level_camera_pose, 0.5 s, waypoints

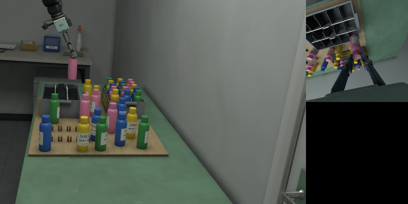R -377 331 1896, 41 91 10, -24 0 97, 28. Base. Camera 609, 3 28 96, 99 -11 0
R406583724541591510476500597028 B500500500

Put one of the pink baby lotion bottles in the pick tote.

R407599724541591509476501597000
